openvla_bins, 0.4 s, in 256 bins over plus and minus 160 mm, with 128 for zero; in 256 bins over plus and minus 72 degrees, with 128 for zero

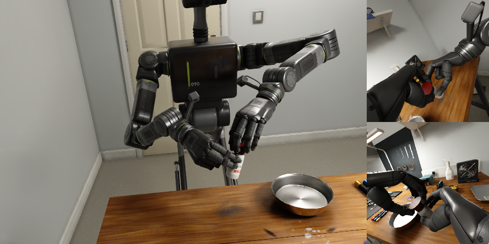R 132 99 769, 87 49 6, -2 15 -99, 26, tips 15 25 124, 23 67 125, 5 66 125, -10 43 56, -22 42 51. L 147 62 769, -24 96 15, 60 2 80, 29, tips 15 -28 124, 22 -68 126, 4 -76 125, -13 -56 122, -28 -60 109. Camera 518, -8 -92 -39

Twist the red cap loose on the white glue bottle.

128 128 128 128 128 128 30 128 128 128 128 128 128 128 128 128 128 128 128 128 128 128 127 128 128 133 106 125 23 129 116 124 127 136 126 128 132 127 128 118 128 128 120 128
